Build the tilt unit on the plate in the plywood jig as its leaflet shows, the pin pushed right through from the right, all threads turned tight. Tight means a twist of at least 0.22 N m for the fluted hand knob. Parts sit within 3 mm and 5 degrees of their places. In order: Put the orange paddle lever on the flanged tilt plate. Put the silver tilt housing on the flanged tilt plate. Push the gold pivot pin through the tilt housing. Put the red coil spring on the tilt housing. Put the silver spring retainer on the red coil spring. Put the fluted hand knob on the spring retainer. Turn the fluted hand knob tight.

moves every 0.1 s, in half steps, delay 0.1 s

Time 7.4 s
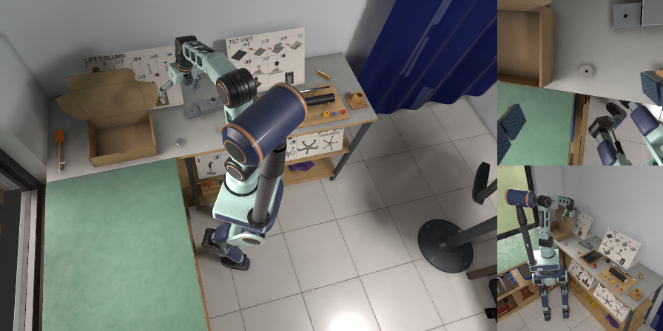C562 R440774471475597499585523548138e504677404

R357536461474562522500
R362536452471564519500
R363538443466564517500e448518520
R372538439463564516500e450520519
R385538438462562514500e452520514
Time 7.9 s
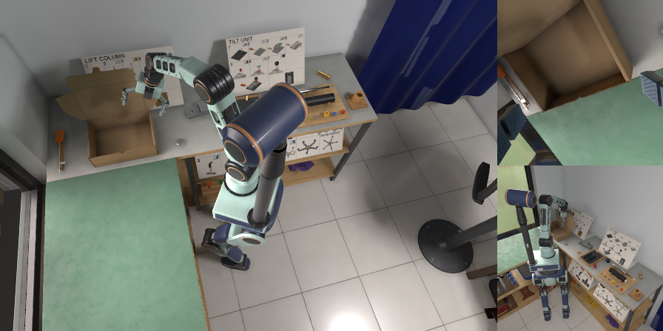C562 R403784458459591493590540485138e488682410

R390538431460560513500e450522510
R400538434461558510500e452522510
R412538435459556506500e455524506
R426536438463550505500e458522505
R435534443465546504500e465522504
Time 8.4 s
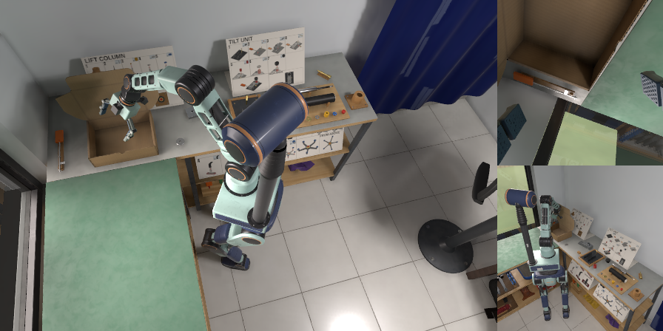C562 R376795441448584487563528428138e474688412

R446530449468542501500e468520503
R458526457472534501500e473518503
R465522463477528501500e477514501
R475518472482522499500e483512501
R482512479487516499500
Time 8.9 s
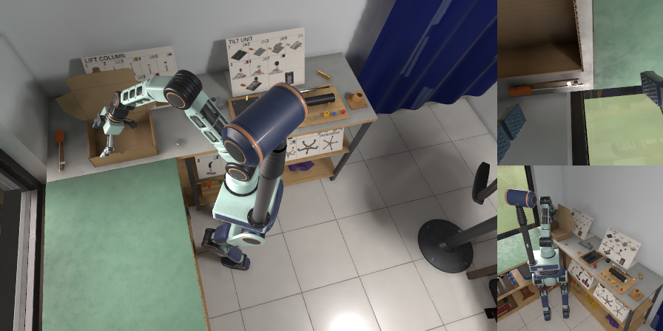C562 R364803428443581483534505406138e467693412

R490506487492510501500
R495502493
R499500498500500500500
hold
hold
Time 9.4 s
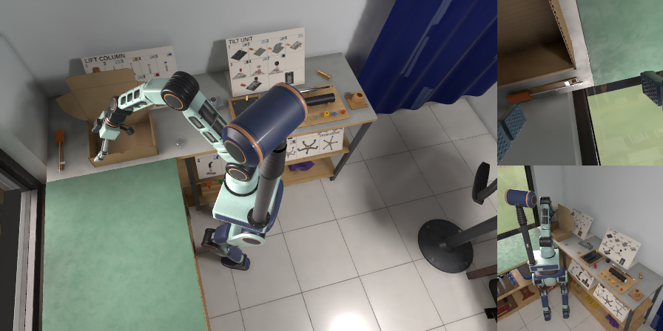C562 R362804426442580483528500404138e466693412

R478508500500500500491
R454518500500500500474
R430530499
R416532501500500500460
R409534500501500502460
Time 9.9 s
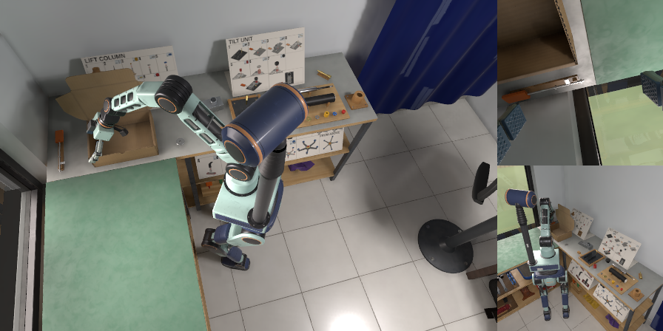C562 R351808426443580483529500404138e455703412

R408536498501502502460
R409534500501502502460
R410536499501500502460
R415538499501500502460
R421544499501502502461
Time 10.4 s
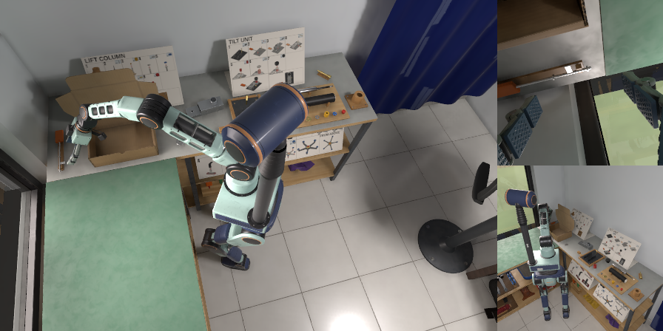C562 R326819426443581482529499404089e438726410

R434550498
R446552497500502504489
R462544497
R475530498501500502500
R489514500501500502500
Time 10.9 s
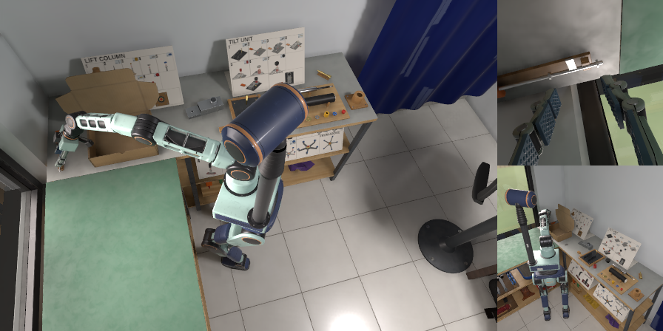C562 R311831424443580483528500404056e430748410

hold
hold
hold
R502508504500500500488
R504516505500500500473
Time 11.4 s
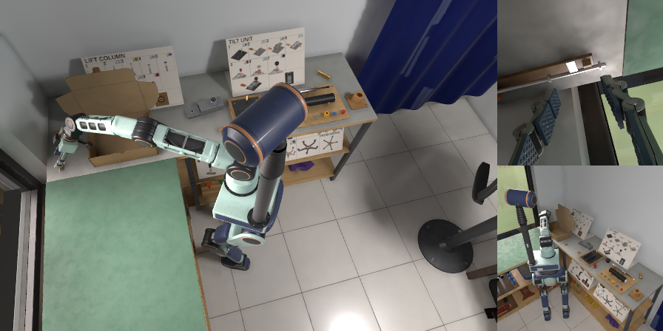C562 R311832424442580483528500404056e430749410

R508526508
R509530507500500500477
R506530504
R503526501
R500520500
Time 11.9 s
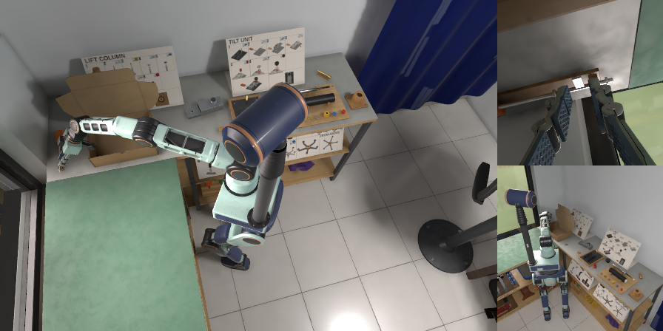C562 R312839426442580483528500404026e430751412

R501512502
R501510502
hold
hold
R503506501
R505504502500502500474
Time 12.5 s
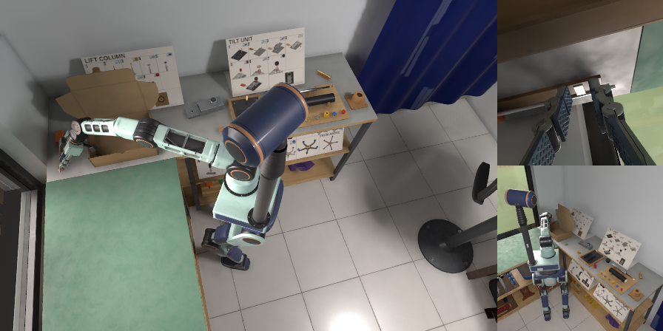C562 R312841426442580483528500404026e430752412

R503502501
hold
hold
R500498500
hold
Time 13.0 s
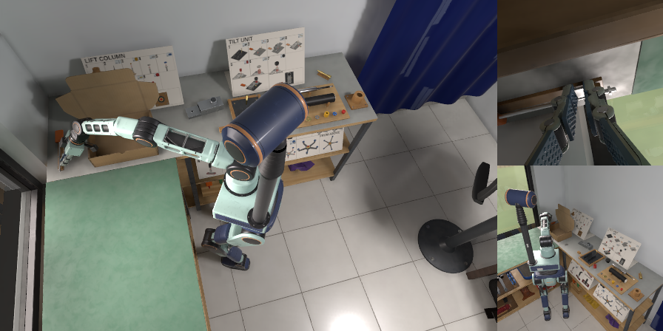C562 R313841426442580483527500404011e430751412

R500498500
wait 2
R500488500
R500476500
R500470500502500499500
R500474500
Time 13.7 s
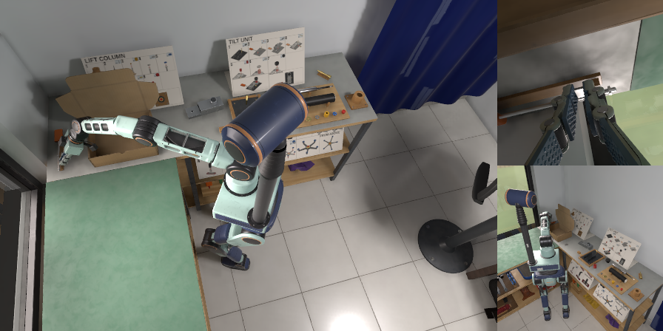C562 R313838426442580483527500404011e431748411

R498484501
R501494502
hold
hold
R507486486
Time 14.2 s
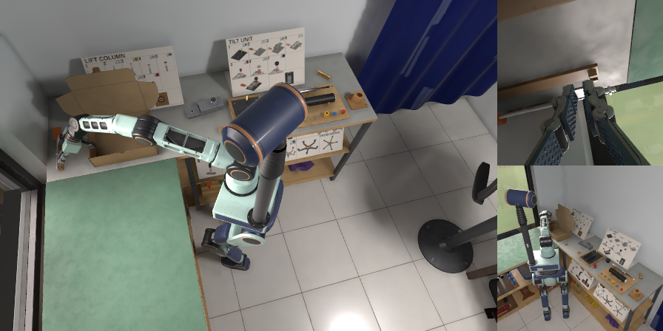C562 R313835426442580483527500404011e431747411

R515472470
R524454455
R529448444
R533442440
R539442442501498497500
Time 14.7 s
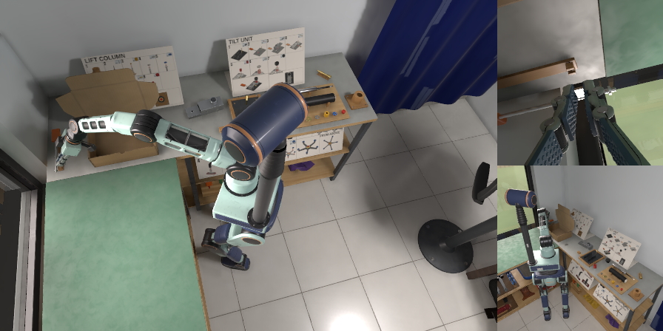C562 R319825416442580484527500404011e436728404

R554444453501494497500
R573448467503490497500
R592462496504484494500
R607478522505478491500
R615492545507476491500
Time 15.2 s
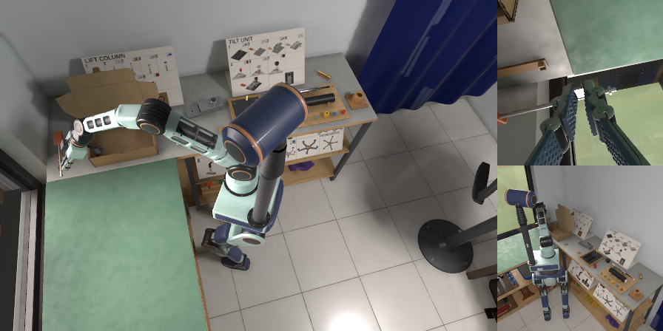C562 R338812408445582481536503407011e450706403

R616498553507476491500
R617502555504474490500
R618502558504474490500
R616502557505474491500
R618502558505472491500
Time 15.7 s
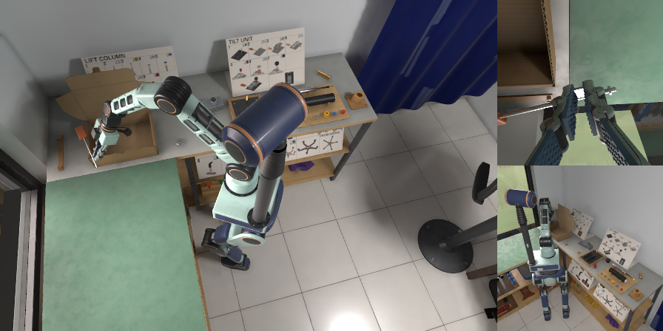C562 R369811422456586474556504417011e464695414

R618502558503472492500
R616502559501474493500
R618502558502474495500
R618500558502474495500
R618500558501472493500
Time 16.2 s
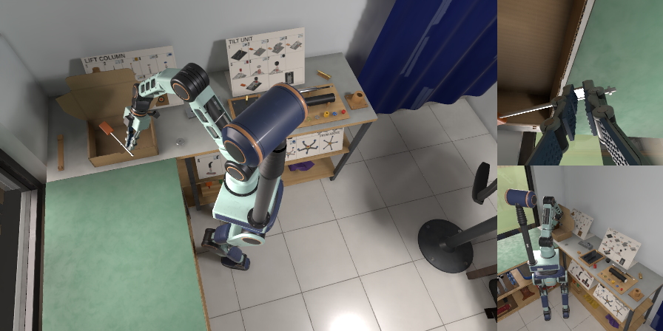C562 R401811437467588467575503434011e477690421

R618500558499472494500
R618502558500474496500
R621502559498474496500
R616500557498474496500
R616502559498472494500
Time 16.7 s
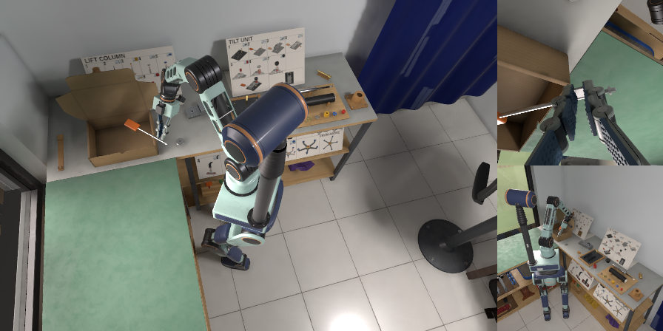C562 R433811452479589460589500455011e485689428

R618500558498472494500
R620500558497474497500
R617500557495474498500
R618500558495474498500
R617502557495474498500
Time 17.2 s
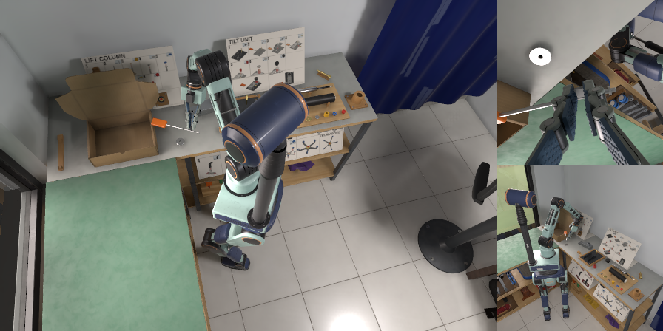C562 R464811467492588453598497478011e491692438

R619500556494474501500
R617500555494474501500
R619500556493474499500
R617500555493476499500
R615502555491476499500
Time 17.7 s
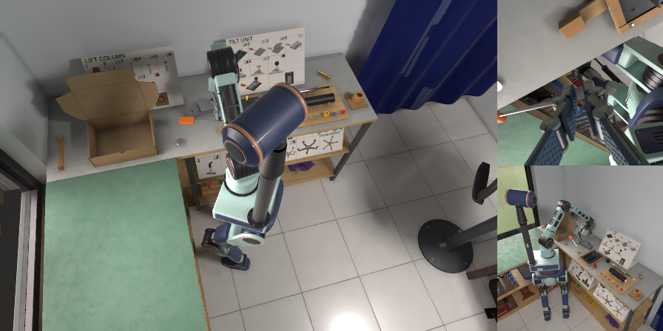C562 R496811482504585447600497503011e498700451

R617502555492476501500
R611508553492476501500
R590528544492480501500
R569550534494484501500
R541564520496490500500
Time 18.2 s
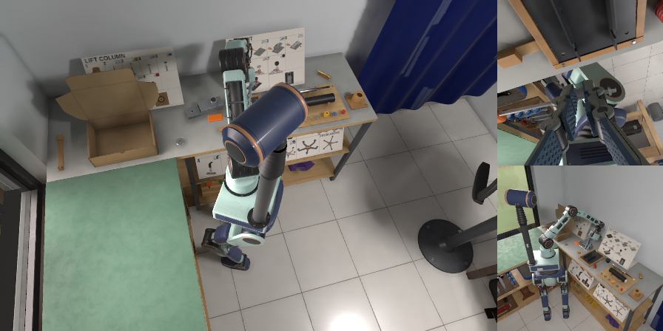C562 R524815496514580442597500523011e506713465

R519566509
R503554503
R498538501
R498516501
hold
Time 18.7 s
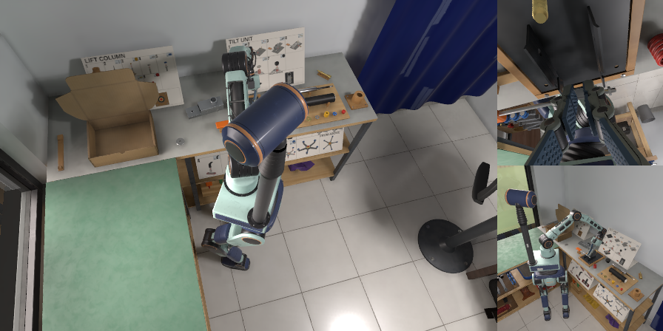C562 R528829498516579441597500526011e506721470

R500500500
hold
hold
R501502502500498504500
R500506504501498506500
R500508504501498506500
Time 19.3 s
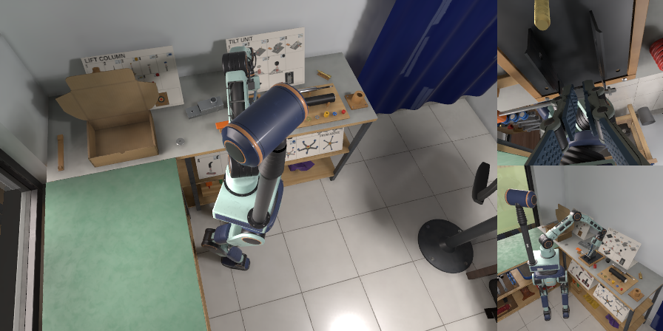C562 R528830498514580442596502527011e507721470

R500510504500500504500
R501510502
R501510502
R500510500
R500510500
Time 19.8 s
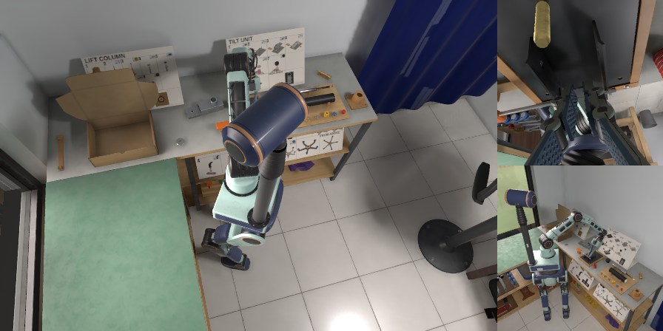C562 R528832499513580442596504527011e508723471

R500510500
R500510500
R500510500
R500510500
R500508500
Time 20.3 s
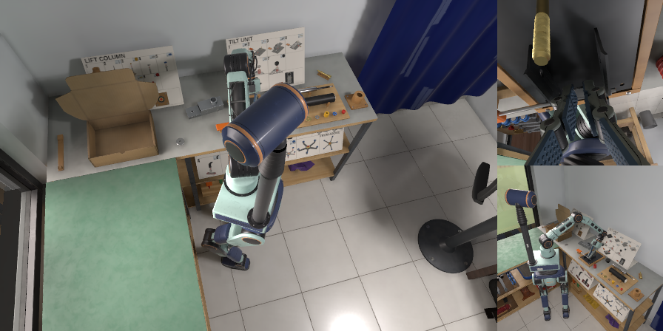C562 R528835499513580442596504527011e508724472

R500508500
R499510498
R499510498
R498508501
R500506500
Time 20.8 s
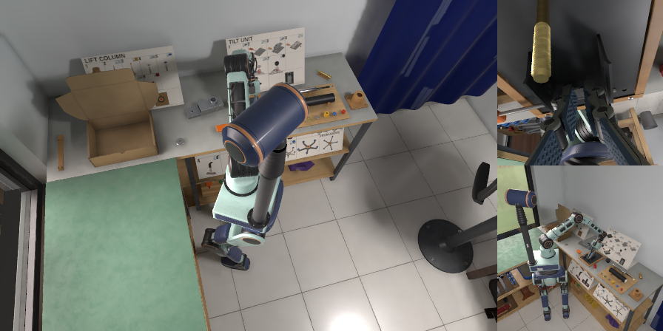C562 R528837499513580441596504527011e508726473

R500500500
hold
hold
hold
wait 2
R500500500500500500510
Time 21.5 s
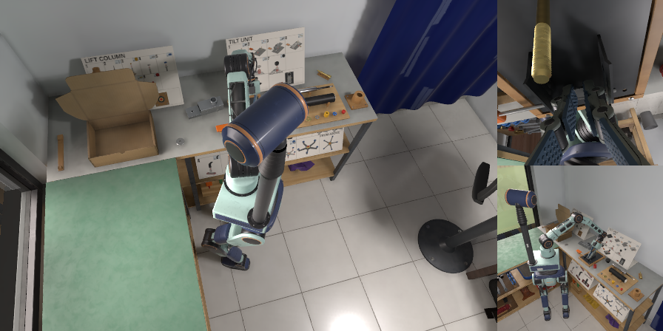C562 R528837499513580442596504527011e508726473

R500500500500500500507
hold
hold
R500494500
R500480500
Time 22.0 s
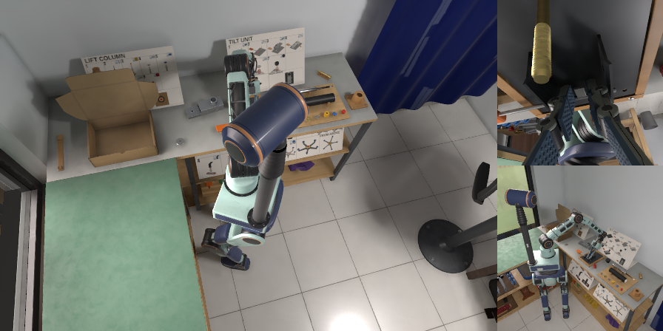C562 R528837499513580442596504527019e508725472

R500462500
R500440500
R494422502502494504507
R471420508504478516500
R447430514509464527517
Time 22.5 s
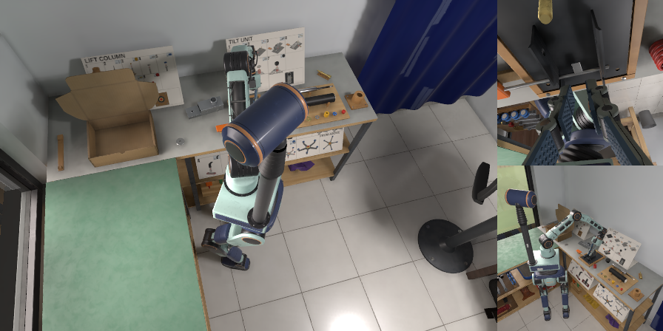C562 R527823499513581443595506531021e508714466

R430458519512452534500
R424486521515446535513
R421500523517442534500
R420500521518442532514
R418500522517440530500
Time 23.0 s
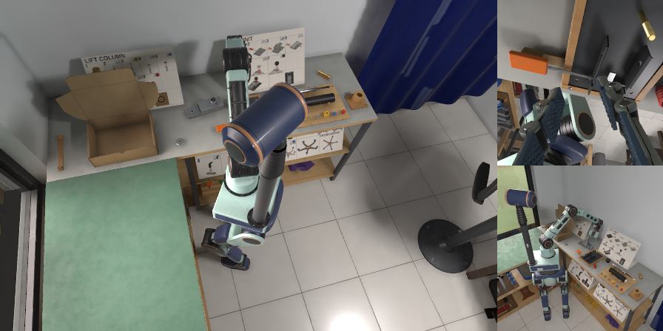C562 R507815505509592461564525573048e506704457

R422500522518440527514
R423500524521438524500
R421500523522436521514
R420502521520438517500
R418508522522436517514
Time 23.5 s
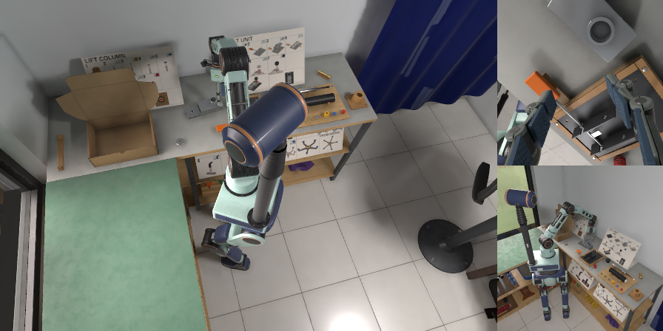C562 R485815510505598483506517598075e504699452

R422520522523438512500
R430532519519444509500
R457540512513466505500
R483534505506486504500
R498518501503496501500
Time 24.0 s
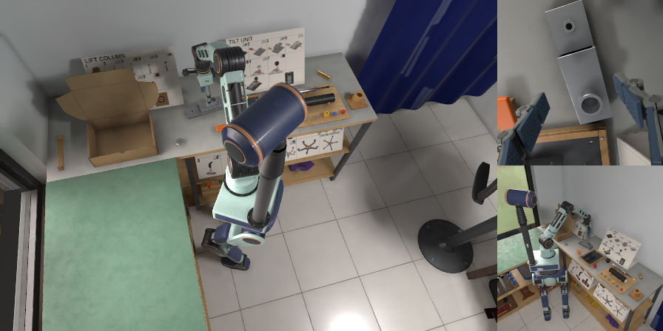C562 R469823515500600500460501592085e501700453

hold
hold
hold
hold
R501522502498502501500
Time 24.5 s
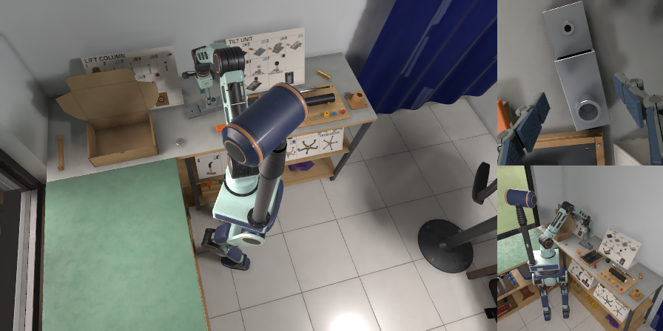C562 R469824515500600500460500592085e501700453

R501544502
R501554502
R500546500
R500526500
hold
